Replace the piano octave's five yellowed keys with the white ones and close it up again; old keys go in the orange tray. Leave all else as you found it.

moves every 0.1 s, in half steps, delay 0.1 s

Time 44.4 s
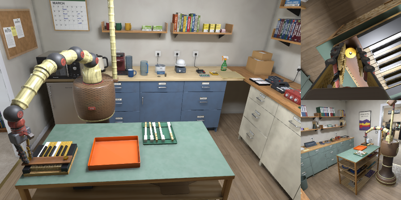C525 R333693456500600500510500600022e352582552

R501496502498374499500
R501496502498372499500
R501496502498372499500
R501496502498372499500
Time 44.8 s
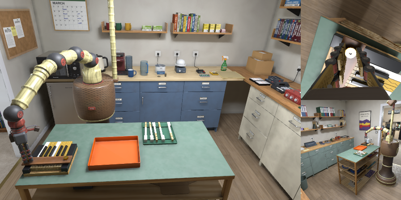C525 R333693456500600500429500570022e352582552

R501496502498374499500
R501496502500374500500
R503496503500374500500
R503496505500372500500
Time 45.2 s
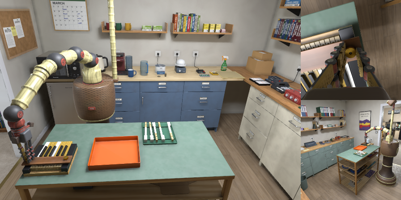C525 R333693456500600500401500489022e352582552

R503496505498372499500
R503496505499372498500
R501496504501374498500
R501496504500374500500
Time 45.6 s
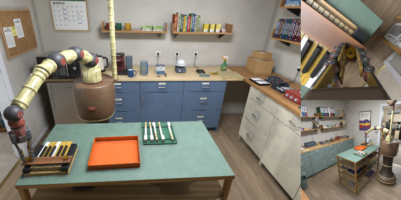C525 R333693456500600500447500415022e352581552

R501496504500372500500
R501496504500372500500
R501496504498372499500
R501496504498374499510
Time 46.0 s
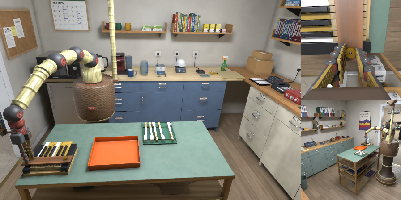C525 R333693456500600500533500406022e352581552

R501496504498374499500
R501496504500380500500
R501496504500422500500
R501496504498468499500
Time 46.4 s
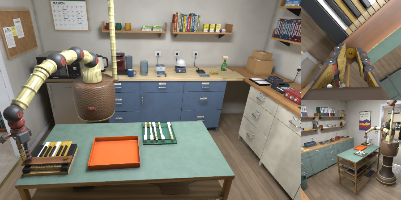C525 R333693456500600500589500455026e352582552

hold
hold
hold
hold
R501496502
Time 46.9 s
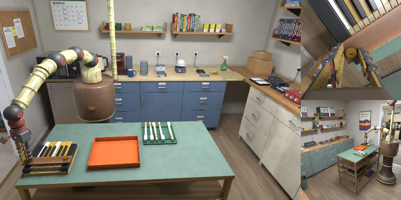C525 R333693456500600500590500457032e352581552

R501496502500508500500
R501496504500550500500
R501496504499596502500
R501494504501620502500
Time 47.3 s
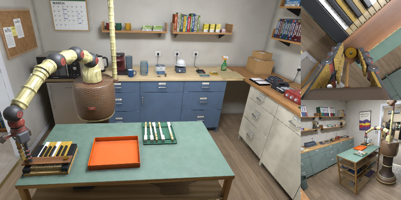C525 R333693456500600499572500430032e352581552

R503494503502626501500
R503496503500626500500
R503496503499626502500
R501494504499626502500
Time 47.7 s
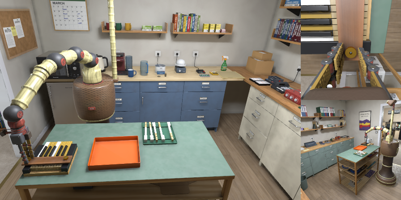C525 R333693456500600500492500400032e352581552

R501496504500628500500
R501496504500628500500
R503496505500626500500
R503496503500626500500
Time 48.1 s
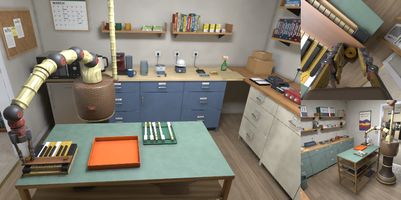C525 R333693456500600500417500444032e352581552

R503496503500626500500
R501496504502626501500
R501496504502626501500
R501496504500628500500
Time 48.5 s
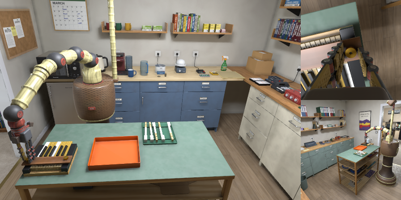C525 R333693456500600500404500529032e352581552

R501494502499628502500
R501494502499626502500
R503496505500626500500
R503496505500626500500
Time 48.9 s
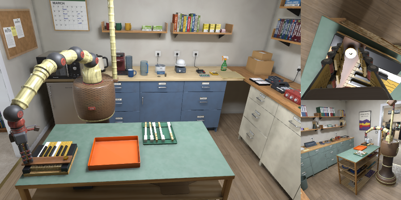C525 R333693456500600500463500593032e352581552

R501496504500626500500
R503496503500626500500
R503496503500628500500
R503496503500628500500
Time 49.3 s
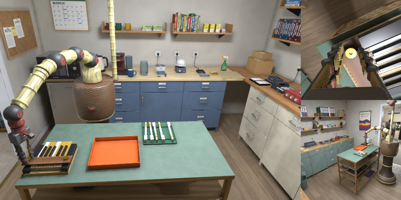C525 R333693456500600500549500587032e352581552

R501496504501626502486
R501496504501626502500
R503496503500618500500
R503494503498576499500
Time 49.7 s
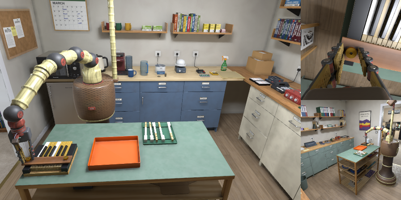C525 R333693456500600500598500518032e352581552

R501494504500522500500
R501494504500456500500
R501496504500406500500
R501496504498380499492
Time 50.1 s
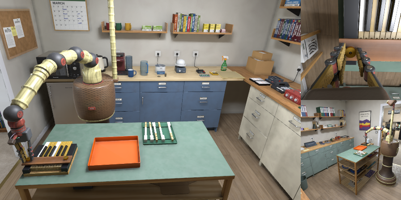C525 R333693456500600500593500536022e352581552

R501496504498374499500
R499496504498372499500
R499496502500372500504
R499496502500374500500
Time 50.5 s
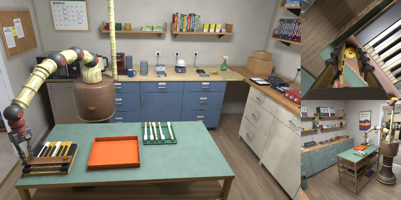C525 R333693456500600500531500595022e352581552

R501496502498374499500
R501496502498372499500
R501496502498372499500
R501496502498374499500
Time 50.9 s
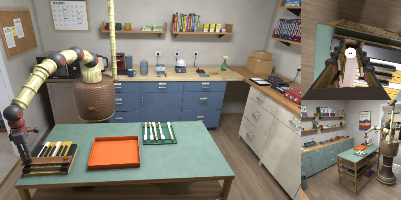C525 R333693456500600500445500583022e352581552

R501496502498374499500
R501496502498374499500
R501496502500372500500
R503496503500372500500
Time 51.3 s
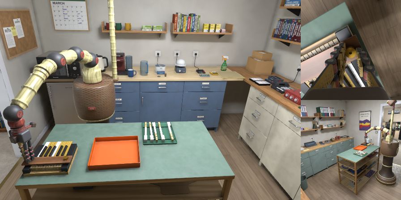C525 R333693456500600500400500510022e352581552

R503496503498374499500
R503496505498374499500
R503496505498374499500
R503496505500374500500
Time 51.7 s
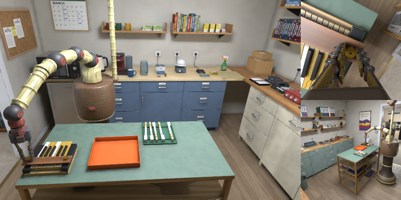C525 R333693456500600499430499429022e352581552

R503496505500372500500
R503496505500372500500
R501496504500374500500
R501496504500374500500
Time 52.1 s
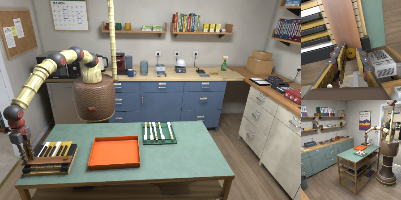C525 R333693456500600500511500401022e352581552

R501496504500374500510
R501496504500372500500
R501496504500380500500
R501496504500424500500
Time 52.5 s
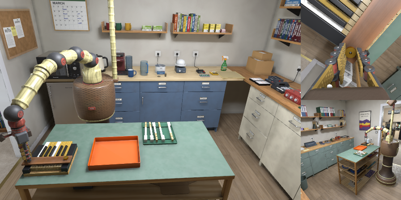C525 R333693456500600500584500445022e352581552

R501496504500480500500
R501496504500544500500
R501496502500594500500
R503496503500620500500
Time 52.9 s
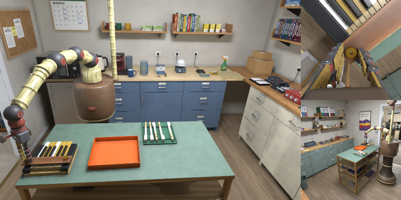C525 R333693456500600500572500430032e352581552

R503496503500626500500
R501494504499628502500
R501494504499628502500
R503494503500626500500
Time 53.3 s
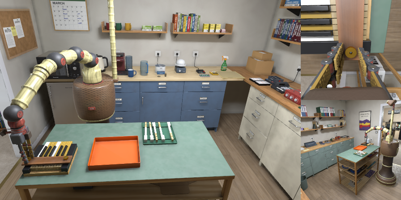C525 R333693456500600500491500400032e352580552

R503496503500626500500
R501496504502628501500
R501496504502628501500
R501496504500626500500
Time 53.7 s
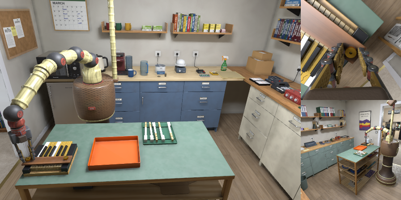C525 R333693456500600500416500445032e352581552

R501496502499626502500
R503494505499628502500
R503496505500628500500
R503496503500626500500
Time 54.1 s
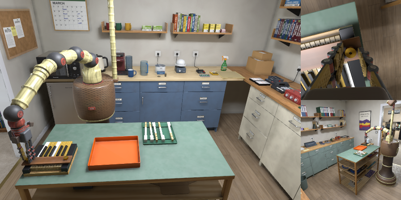C525 R333693456500600499405500531032e352580552

R501496502500626500500
R501496502500626500500
R501496504500628500500
R503496505502628501500
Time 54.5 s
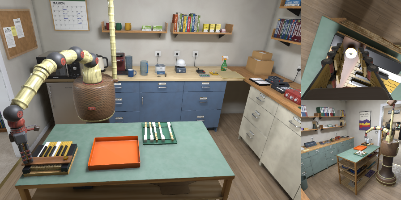C525 R333693456500600500464501593032e351581552

R503496505502626501500
R503496503499626502500
R501494504499628502486
R501494504499628502500
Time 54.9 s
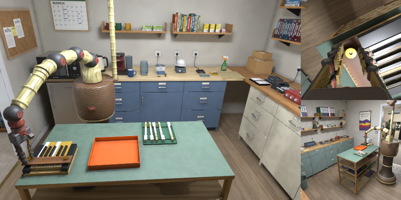C525 R333693456500600500551500586032e352581552

R501496504500618500500
R503496503500576500500
R503496503500532500500
hold
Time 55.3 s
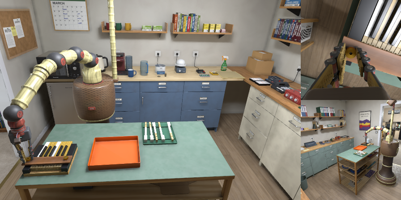C525 R333693456500600500589500545023e352581552

R501494502500500500492
Re502530499
hold
R501494502498500501504
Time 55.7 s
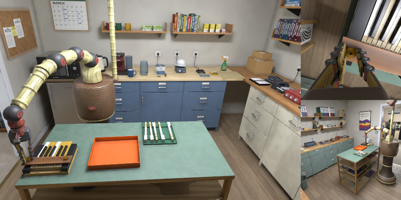C525 R333693456500600500589500545022e352582552

hold
hold
hold
hold
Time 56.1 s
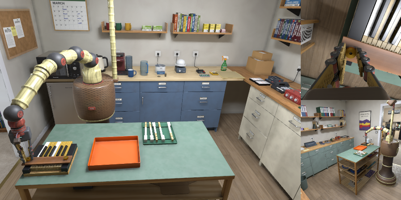C525 R333693456500600500589500545022e352581552

R501494502500450500500
R501494502500400500500
R501494502498374499500
R501494502498372499500
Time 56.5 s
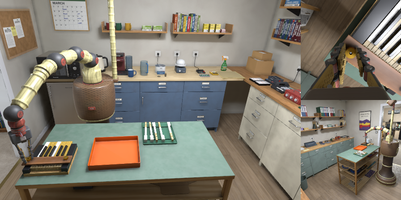C525 R333693456500600500552500585022e352581552

R501494502498372499500
R503494503500374500500
R503494503500374500500
R503494503501372498500
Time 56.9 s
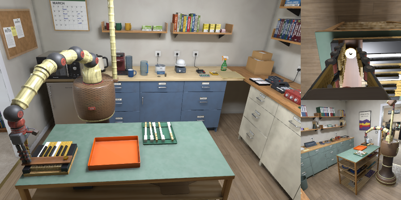C525 R333693456499600500466500594022e352581552

R503494505501372498500
R503494505499372498500
R503494505498374499500
R503494505500374500500
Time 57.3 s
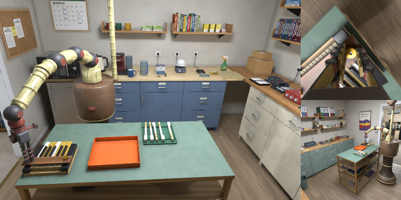C525 R333693456500600500405500532022e352581552

R503494505500372500500
R501494504501372498500
R501494504501374498500
R501494504500374500500
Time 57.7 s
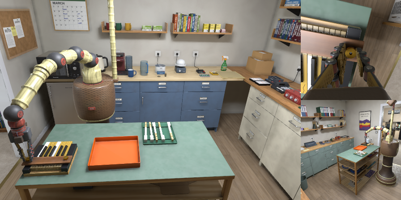C525 R333693456500600500415500447022e352581552

R501494504500372500500
R501494504500372500500
R501494504500372500500
R501494504500372500500
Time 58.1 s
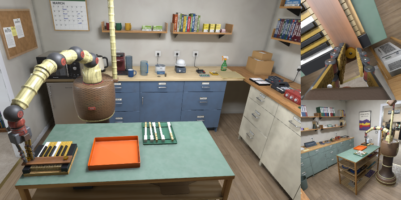C525 R333693456500600500489500401022e352581552

R501494504498374499500
R499494504498374499510
R499494504500372500500
R499494504500380500500
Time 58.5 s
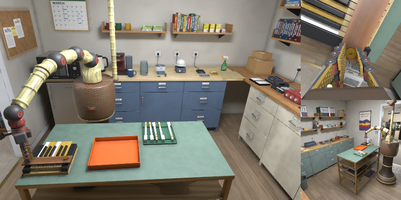C525 R333693456500600500571500429022e352581552

R499494502500424500500
R499494502498478499500
R503498505500544500500
R503498505500594500500
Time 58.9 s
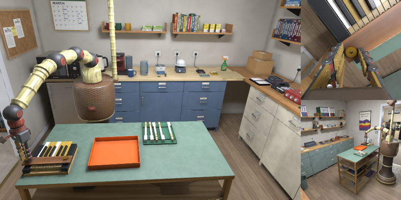C525 R333692456500600500584500446032e351581552

R503496503499622502500
R503496505499626502500
R503496505500626500500
R503496505500628500500
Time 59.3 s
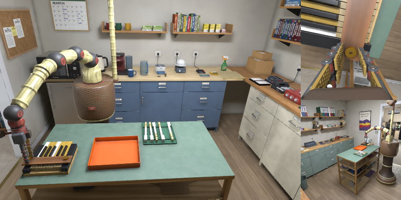C525 R333693456500600499514499401032e352580552

R501496502502628501500
R501496502502626501500
R501496502500626500500
R503496505499628502500
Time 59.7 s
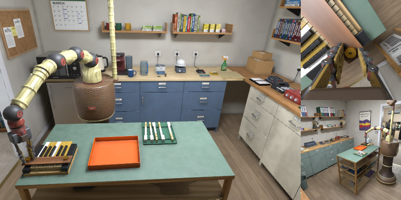C525 R333693456500600500431500428032e352581552

R503494505499628502500
R503496505500626500500
R501496504500626500500
R501496504500628500500
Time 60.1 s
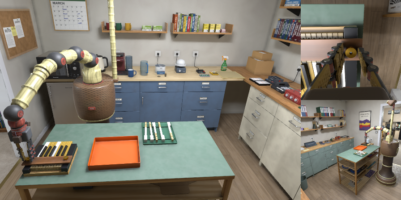C525 R333693456500600500400500508032e352581552

R501496502500628500500
R503496503500626500500
R503496505502626501500
R501494504502626501500
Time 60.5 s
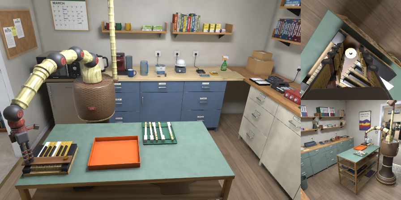C525 R333693456500600500444500583032e352581552

R501496504500628500500
R501496504499628502500
R503494505499628502500
R503494503500626500486
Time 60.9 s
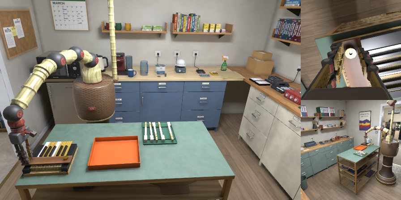C525 R333693456500600500530500595032e352581552

R503496503500626500500
R501498502500618500500
R501496502499576502500
R501494504499522502500
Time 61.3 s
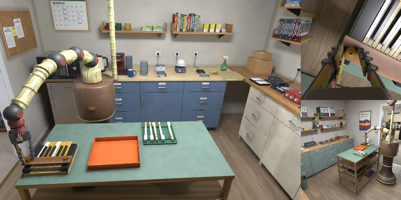C525 R333693456500600500588500548028e352581552

R503494505500456500500
R501494504500406500500
R501494504498380499492
R501494502498374499500
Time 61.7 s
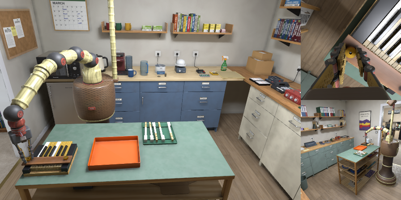C525 R333693456500600500552500585022e352580552

R501494502500372500500
R501494502500372500504
R501494502500372500500
R501494502500372500500
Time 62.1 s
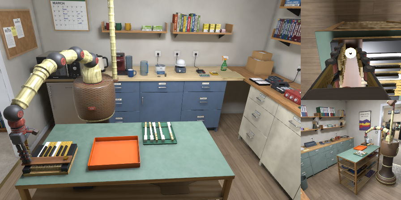C525 R333693456500600500466500594022e352581552

R501494502498372499500
R501494502499374498500
R501494502500374500500
R501494502500374500500
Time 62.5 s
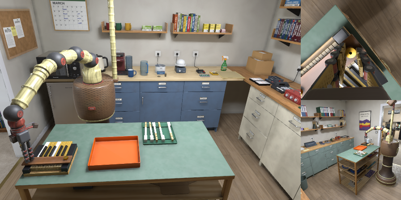C525 R333693456500600500405500533022e352581552

R503494503498372499500
R503494503498372499500
R503494503500372500500
R503494505500374500500
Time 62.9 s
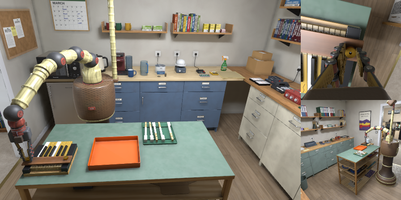C525 R333692456500600500416500446022e352581552

R503494505501374498500
R501494504501372498500
R501498504500372500500
R501498504498374499500
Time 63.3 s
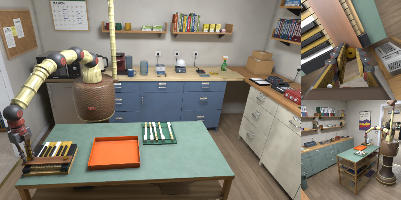C525 R333692456500600500489500401022e352581552

R503496505498374499500
R503494505500372500500
R501492504500372500500
R501490504500382500500
